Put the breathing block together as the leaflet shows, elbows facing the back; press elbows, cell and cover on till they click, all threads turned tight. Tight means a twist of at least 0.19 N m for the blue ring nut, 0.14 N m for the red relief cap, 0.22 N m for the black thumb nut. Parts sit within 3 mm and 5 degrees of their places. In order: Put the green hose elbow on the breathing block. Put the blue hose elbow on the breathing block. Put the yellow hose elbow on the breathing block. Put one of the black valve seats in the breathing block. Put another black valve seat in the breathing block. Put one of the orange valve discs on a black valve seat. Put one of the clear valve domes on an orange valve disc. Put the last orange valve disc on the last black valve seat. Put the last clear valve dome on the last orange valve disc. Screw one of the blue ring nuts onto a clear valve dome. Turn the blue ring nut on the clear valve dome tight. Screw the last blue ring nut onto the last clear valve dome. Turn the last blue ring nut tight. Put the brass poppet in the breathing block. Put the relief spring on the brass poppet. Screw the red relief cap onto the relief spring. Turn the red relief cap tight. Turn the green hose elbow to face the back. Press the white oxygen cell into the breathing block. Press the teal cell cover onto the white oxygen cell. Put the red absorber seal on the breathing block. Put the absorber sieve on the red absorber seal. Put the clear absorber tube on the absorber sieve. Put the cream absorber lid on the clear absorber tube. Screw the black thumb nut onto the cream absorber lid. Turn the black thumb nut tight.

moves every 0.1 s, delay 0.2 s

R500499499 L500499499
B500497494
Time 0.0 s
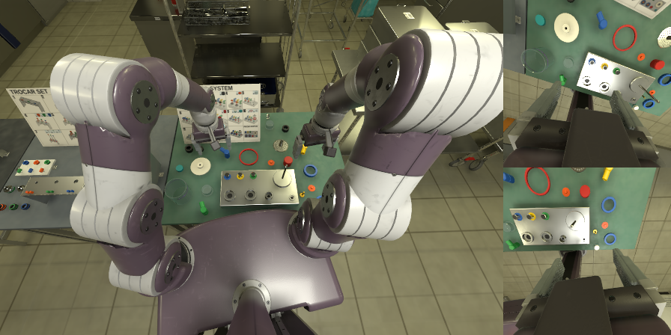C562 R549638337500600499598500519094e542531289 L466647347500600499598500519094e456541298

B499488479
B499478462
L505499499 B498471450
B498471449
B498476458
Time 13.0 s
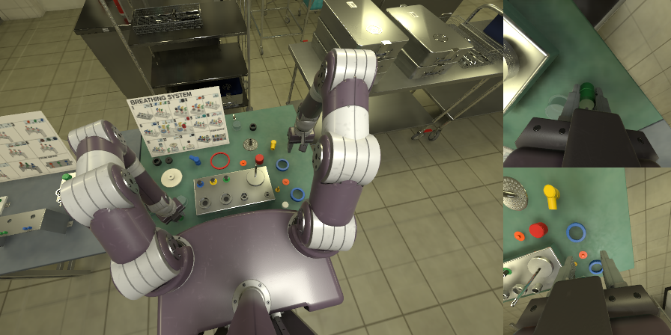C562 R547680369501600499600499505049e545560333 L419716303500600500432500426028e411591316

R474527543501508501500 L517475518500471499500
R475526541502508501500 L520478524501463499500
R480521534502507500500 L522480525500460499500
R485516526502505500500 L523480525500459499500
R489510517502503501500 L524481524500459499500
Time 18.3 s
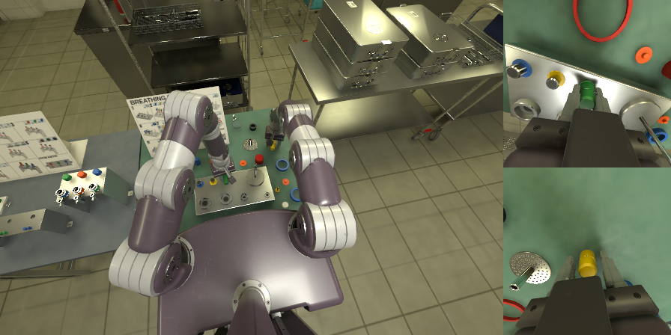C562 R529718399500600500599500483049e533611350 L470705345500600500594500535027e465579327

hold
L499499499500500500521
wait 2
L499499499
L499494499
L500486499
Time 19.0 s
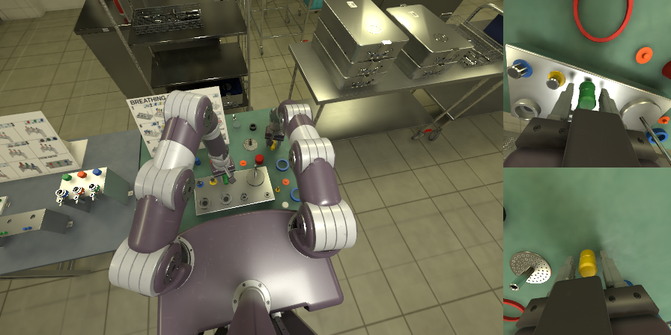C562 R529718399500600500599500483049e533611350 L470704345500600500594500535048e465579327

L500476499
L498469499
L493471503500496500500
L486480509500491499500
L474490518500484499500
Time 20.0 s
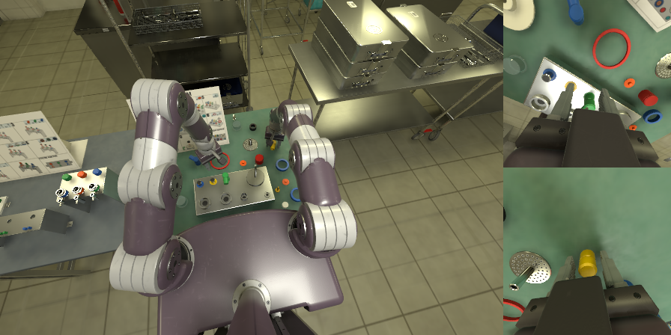C562 R529718399500600500599500483049e533611350 L455691357501600500579499561048e452571325

L461513524501483501500
L469510518501488501500
L479506512501492501500
L487504508501495501500
L493502504501497500500
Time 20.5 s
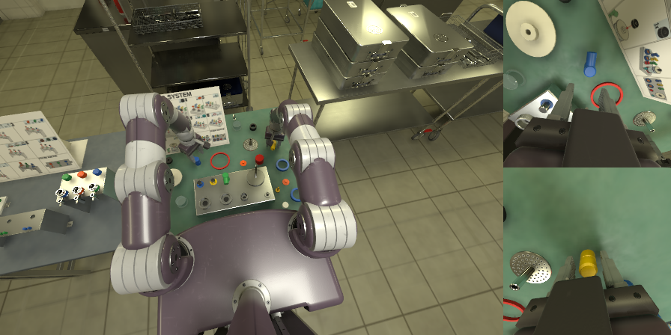C562 R529718399500600500599500483049e534610350 L434698371501600500554500584048e438584330

L496501502500498500500
hold
hold
hold
hold
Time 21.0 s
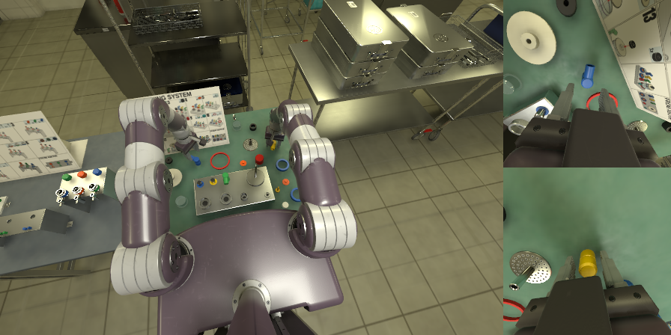C562 R529718399500600500599500483049e533611350 L429700374501600500549500587048e435587331

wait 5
L501505498
L502513498
L502521499
L501526500
L501527499
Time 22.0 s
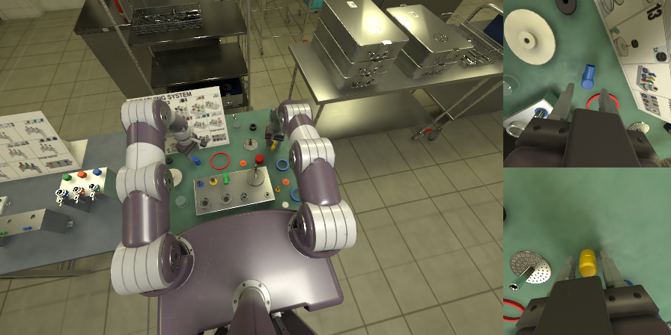C562 R529718399500600500599500483049e533611350 L430702374501600500549500587048e436589331

L501525499
L500521499
L500516498
L500508498
hold
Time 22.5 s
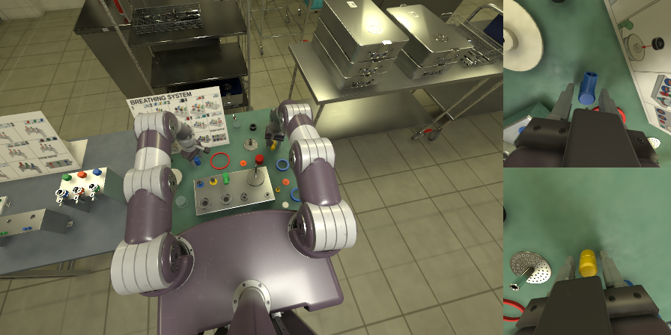C562 R529718399500600500599500483049e533611350 L430716374501600500549500587048e436602333

hold
L500499499500500501469
hold
hold
hold
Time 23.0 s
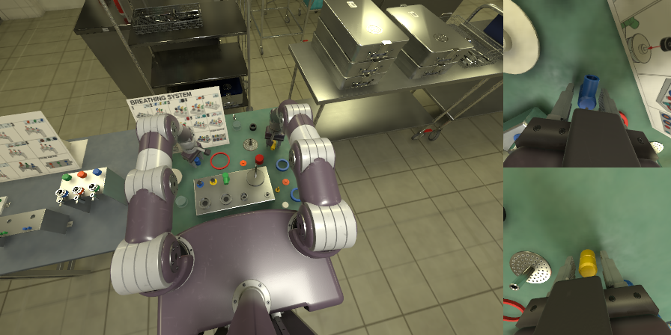C562 R529718399500600500599500483049e533611350 L430718374500600500549500587037e436604333

hold
L500497499
L500492499
L501486497
L502479491500505500500
L504474483500512500500
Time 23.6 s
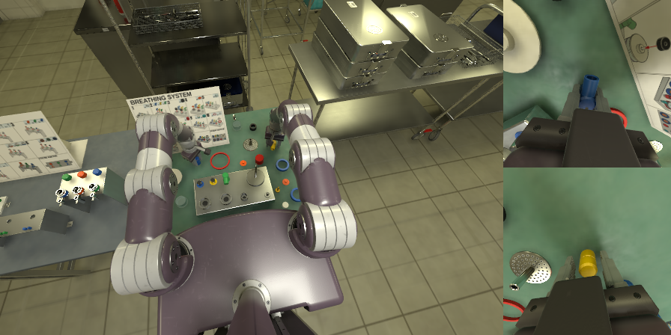C562 R529718399500600500599500483049e533611350 L430716374500600500549500587028e436603333

L508470471500522500500
L511468459499530500500
L513467452499535500500
L513469450499536501500
L512478454499531501500
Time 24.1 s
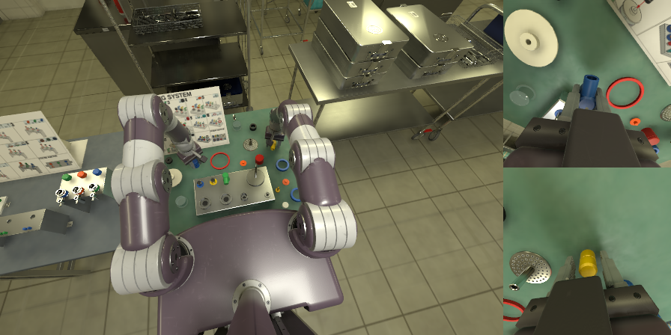C562 R529718399500600500599500483049e533611350 L434702360500600501576499565028e437584330

L510488461498525500500
L507496472498517500500
L504499482499510500500
L503501489500506500500
L502501493
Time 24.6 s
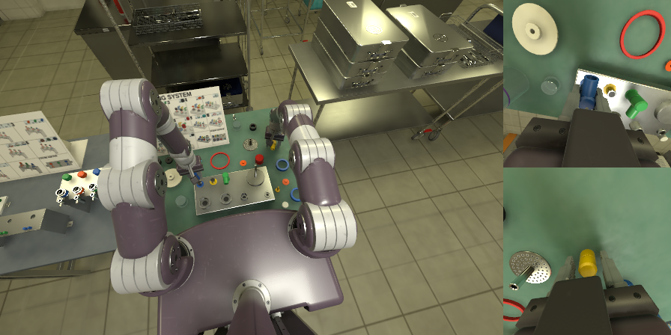C562 R529718399500600500599500483049e533611351 L439694341499600500597500524028e441569324

L501500496500501500500
hold
hold
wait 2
L500504499500501500500
L500509499
